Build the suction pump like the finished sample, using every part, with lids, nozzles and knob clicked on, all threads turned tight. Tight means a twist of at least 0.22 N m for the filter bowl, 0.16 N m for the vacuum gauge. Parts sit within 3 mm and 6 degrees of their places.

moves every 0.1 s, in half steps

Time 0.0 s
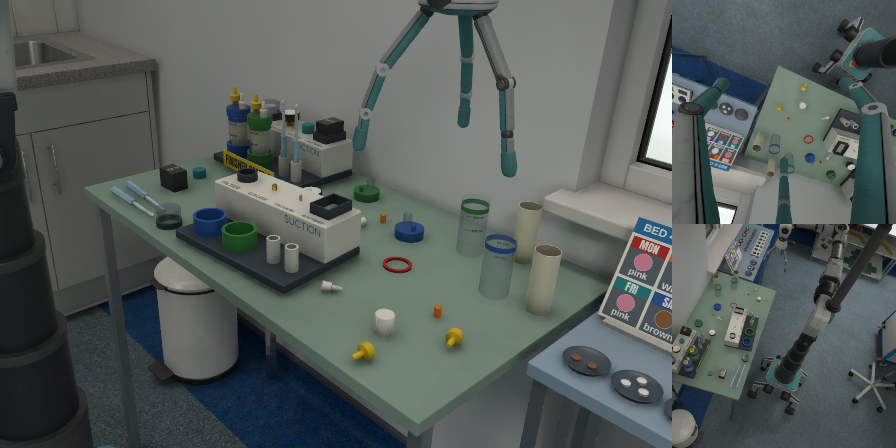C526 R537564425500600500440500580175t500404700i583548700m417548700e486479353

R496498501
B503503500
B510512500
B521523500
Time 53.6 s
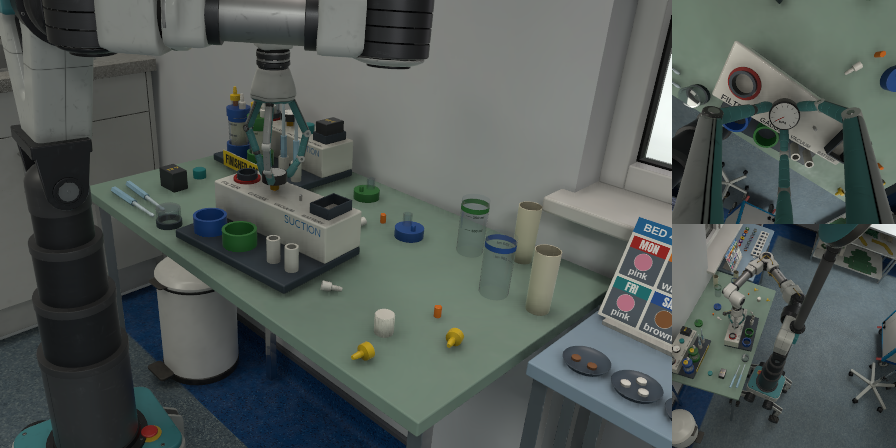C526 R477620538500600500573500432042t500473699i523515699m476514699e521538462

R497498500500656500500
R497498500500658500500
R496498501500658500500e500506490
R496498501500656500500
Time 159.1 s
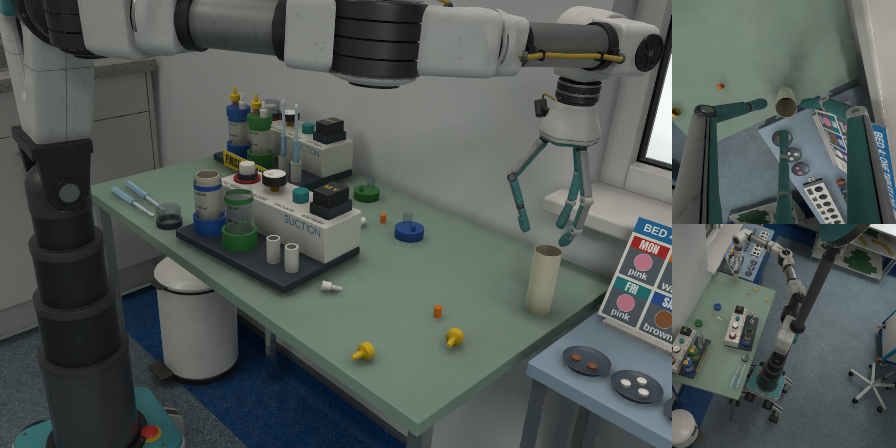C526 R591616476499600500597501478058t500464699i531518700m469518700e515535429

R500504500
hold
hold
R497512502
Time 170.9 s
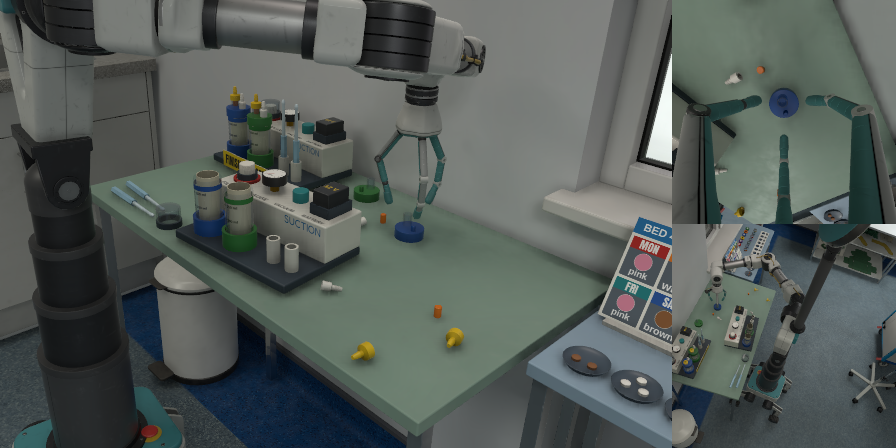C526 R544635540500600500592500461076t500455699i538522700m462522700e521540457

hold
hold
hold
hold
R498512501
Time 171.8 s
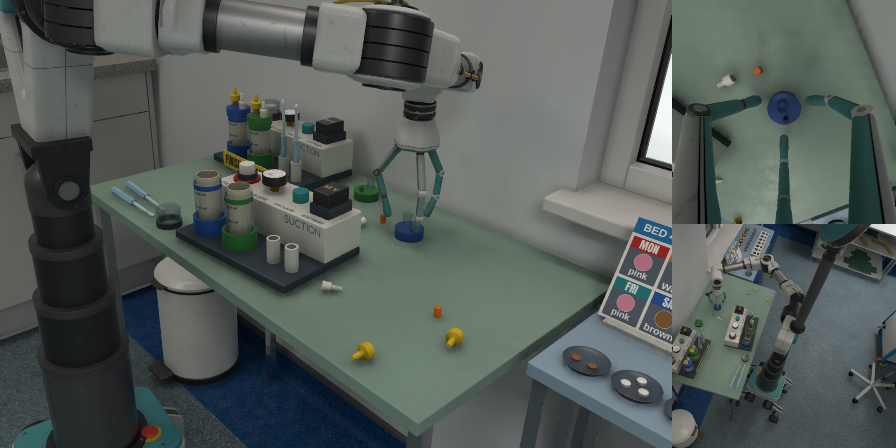C526 R544643540500600500592500461076t500455699i538522700m462522700e521544458

R498548501500500500500e499520508
R497534500
hold
hold
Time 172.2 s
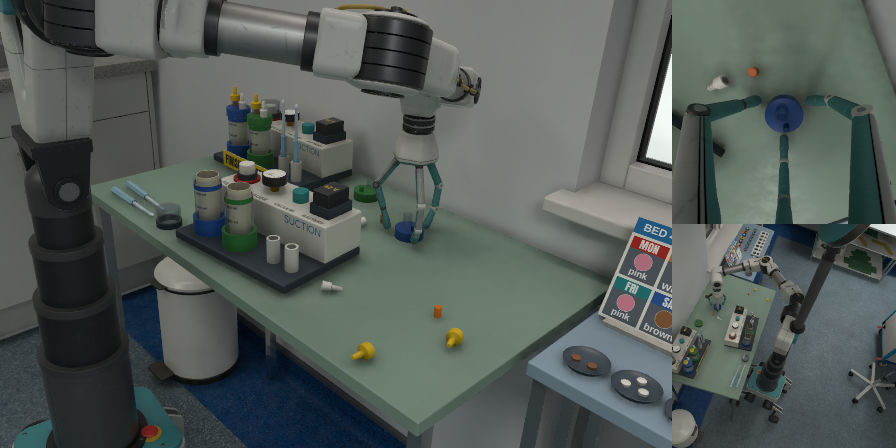C526 R544648540500600500592500461076t500455699i538522700m462522700e520546459

hold
hold
Rt500505500i495497500m504497500
hold
Rt500505500m504497500
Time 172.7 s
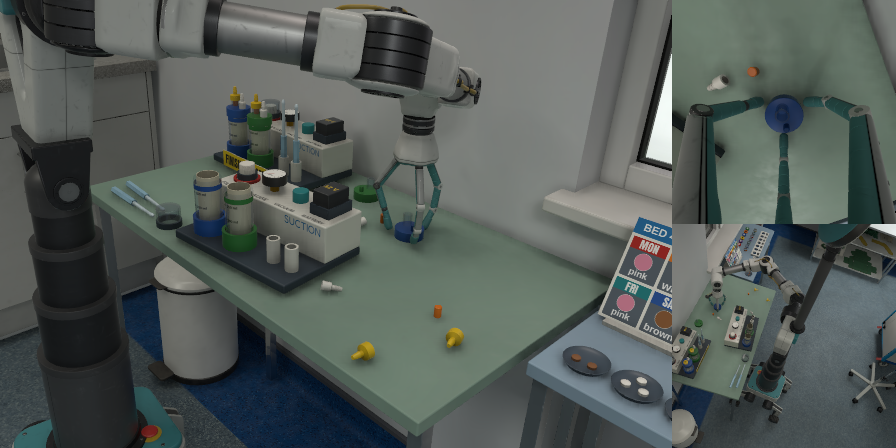C526 R544648540500600500592500461067t500459699i534520700m465520700e520546459

Rt500505500i495497500m505498500
Rt500505500i495497500m505498500
Rt500505500i495497500m505498500
Rt500505500i495497500m504497500
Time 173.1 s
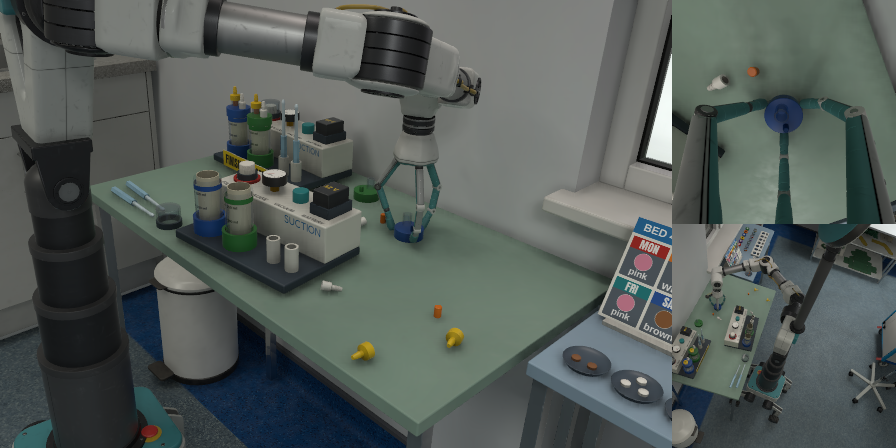C526 R544648540500600500592500461055t500466699i529517700m470517700e520546459

Rt500505500i495497500m504497500
Rt500505499i493496498m507496498
Rt500517495i477487492m523487493
Rt500529491i463478485m538479486
Rt500533489i458476482m542476482
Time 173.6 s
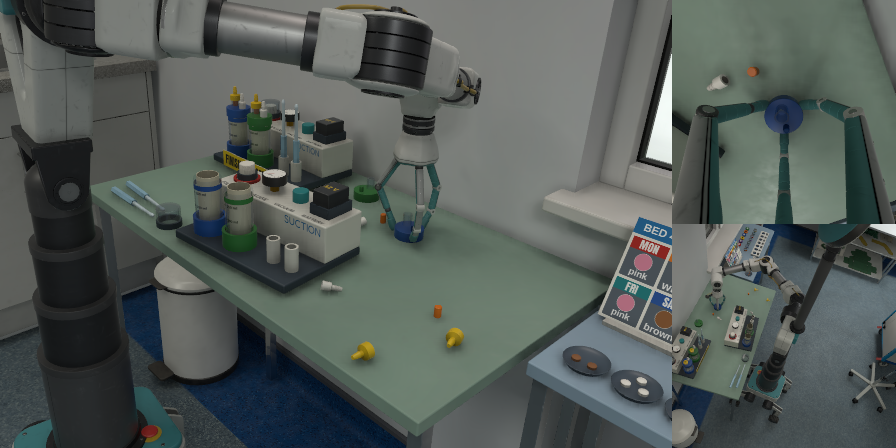C526 R544648540500600500592500461051t500469698i527516699m472517699e520546459

hold
hold
R497462502t500530491i459475482m542475482
R496424501
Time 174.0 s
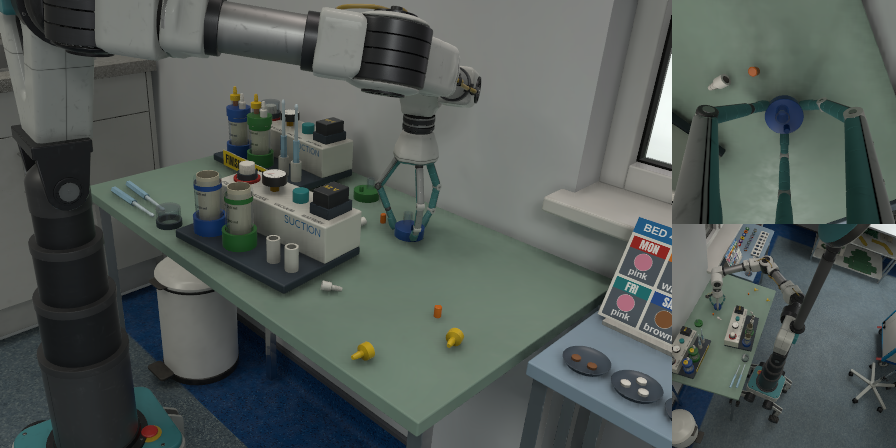C526 R544648540500600500592500461050t500469698i527516699m472517699e520546459

R488378501500498500500
R473352497500496500500
R442346494500490500500
R408358491500486500500
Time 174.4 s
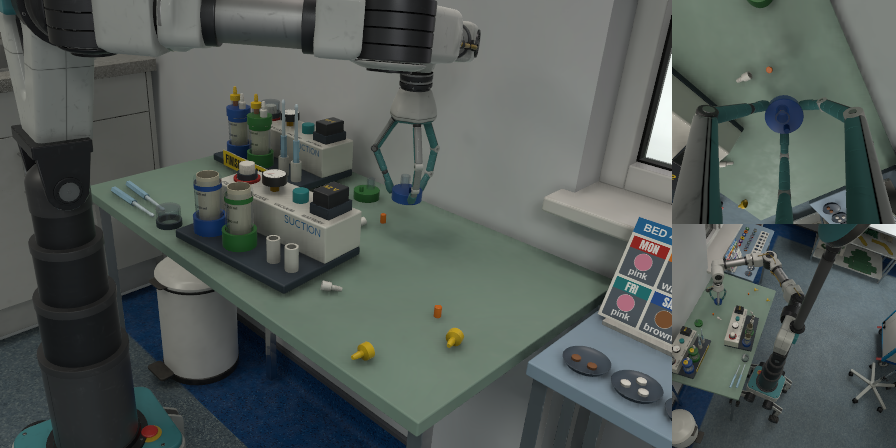C526 R541628540500600500593500462050t500469698i527516699m472517699e521537455

R372390487498480501500e495450462
R348420484498478501500e495460472
R331448481498474501500
R323464480498474501500
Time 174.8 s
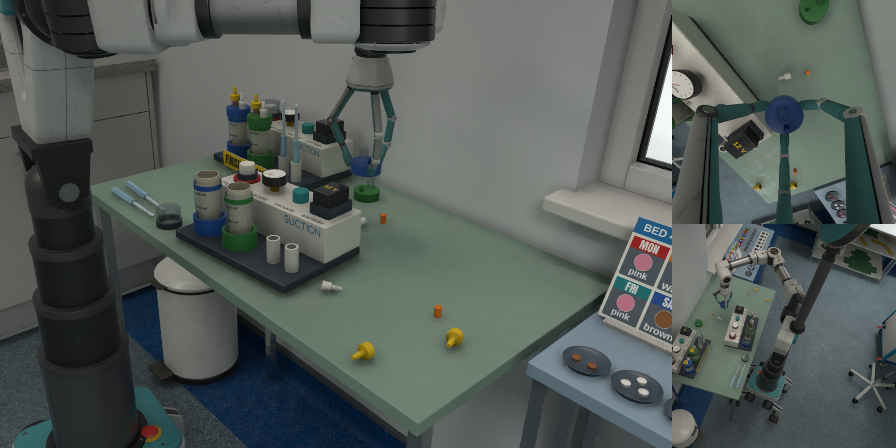C526 R517613538501600500597499475050t500469698i527516699m472517699e520530450

R320472479498472501500
R318474480498472501500
R318476480498472501500e503484529
R318476480498472501500e505480545
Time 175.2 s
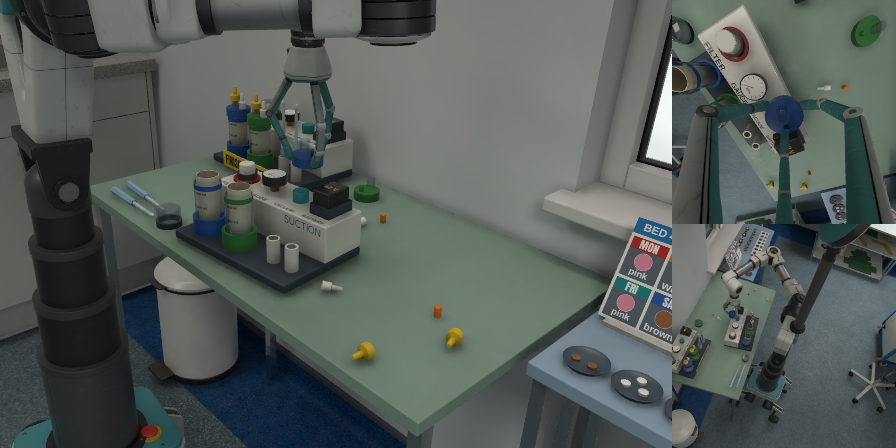C526 R490609535501600500599499489050t500469698i527516699m472517699e520528452

R318476480500472503500e502478562
R318478480500472503500
R320478479500474503500
R327484479498478501500
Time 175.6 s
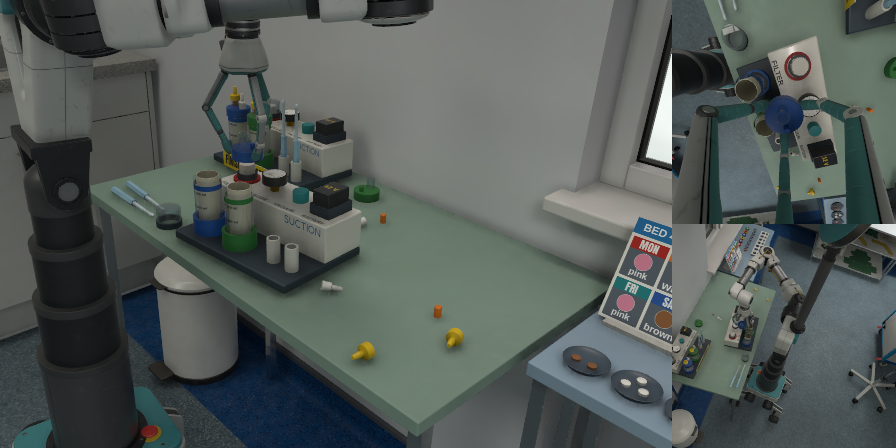C526 R465606532501600500600499502050t500469698i527516699m472517699e521525465

R362508484498482501500
R404534489
R447540493
R475532496501498502500
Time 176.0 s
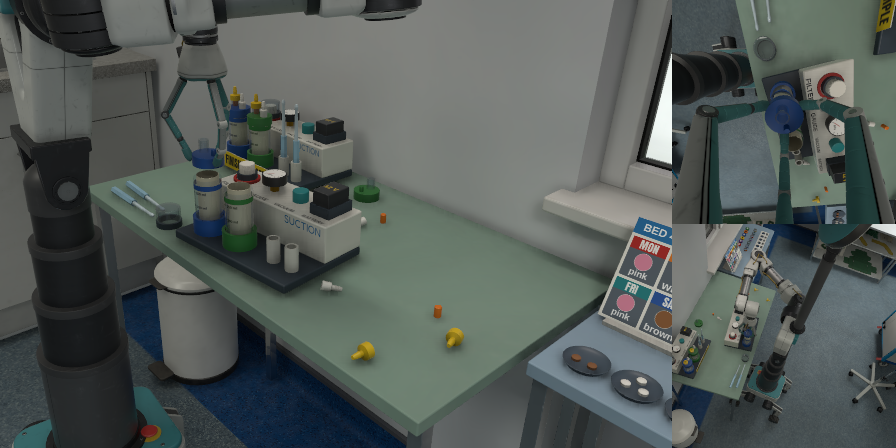C526 R448609530501600499599499510050t500469698i527516699m472517699e519526481

hold
R494506499
hold
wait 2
R498498501498500501500
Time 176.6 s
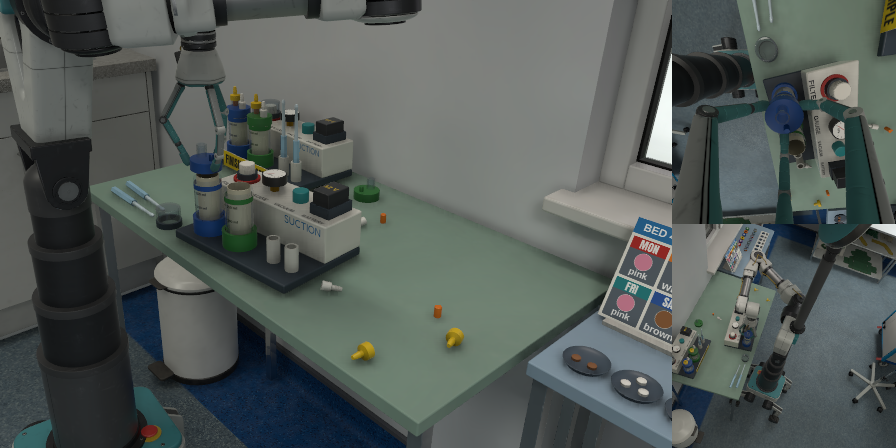C526 R447612530500600500599500510050t500469698i527516699m472517699e519527481

R501502504493498505500
R503504508487496506500e502506496
R505508511482496510500e502510499
R506510513481496511500t500529492i458476482m543476482
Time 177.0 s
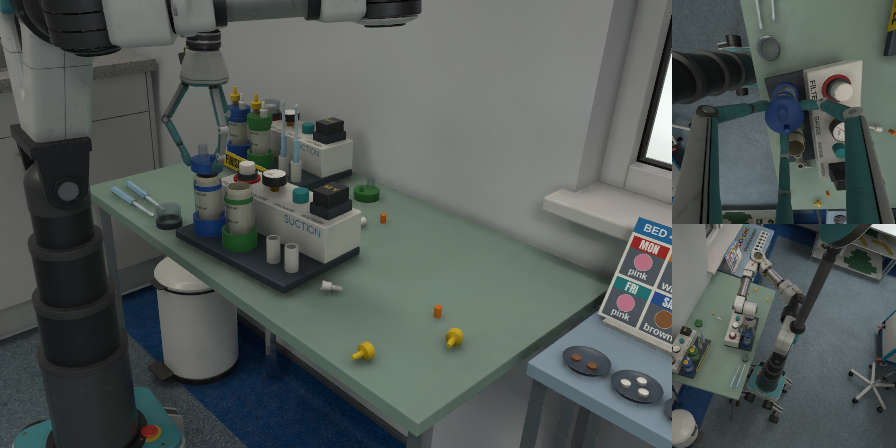C526 R447612530497600495599504512050t500469698i527516699m472517699e519528482

R506512513480498514500
R505512511483500514500
R504512509486500512500
R501512504
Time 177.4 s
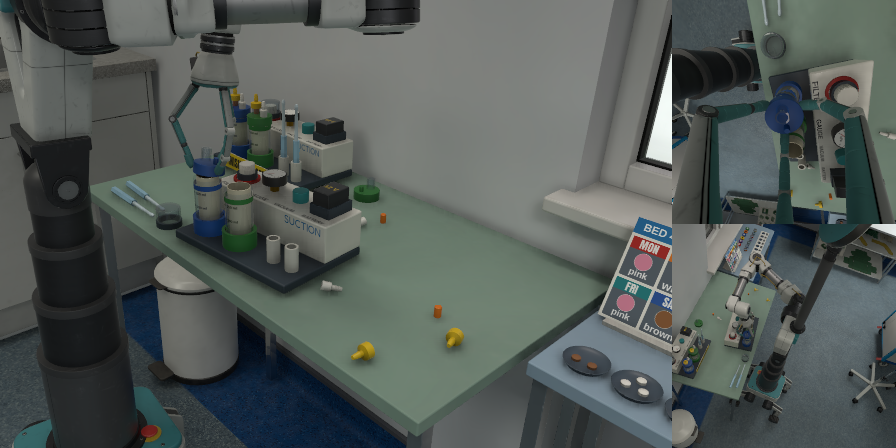C526 R448614531490598485599512512050t500469698i527516699m472518699e519531482

R494508499497500502500
R491506494
R489502491
R488502489
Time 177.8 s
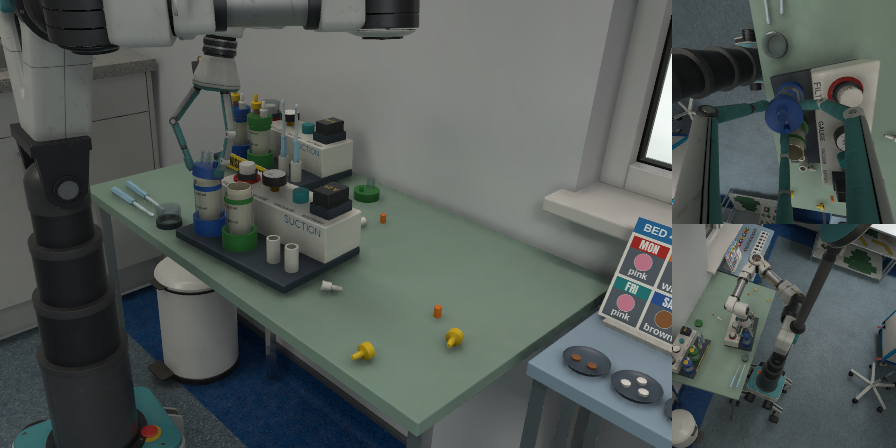C526 R447616531489598484598513512050t500469698i527516699m472518699e519533483

R489500491505500494500
R489502491512500489500
R490502492519500485500
R491502494522500482500
